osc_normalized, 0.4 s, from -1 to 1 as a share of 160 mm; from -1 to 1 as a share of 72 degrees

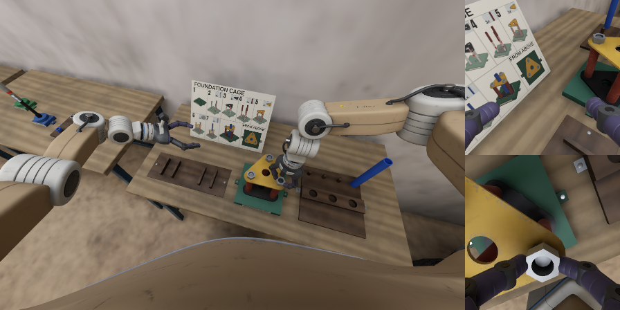R 336 -209 180, 1 1 -100, -76 -65 -1, 23, tips 0 -20 144, 0 20 145. L 522 109 254, 25 -83 -50, -96 -28 0, 83, tips 0 50 146, 0 -50 146. Base. Head -5 57. Camera 85 -6 775, 54 -5 -84, -9 -100 0

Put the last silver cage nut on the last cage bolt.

[0.002, -0.003, -0.001, 0.008, 0.009, -0.628, 0.86, 0.000, 0.000, 0.000, 0.000, 0.000, 0.000, 0.002, 0.002, -0.001, 0.000, 0.000, 0.000, -0.31, 0.000, 0.000, 0.000, 0.000, 0.000, 0.000, 0.000, 0.000, 0.000, 0.000, 0.000]
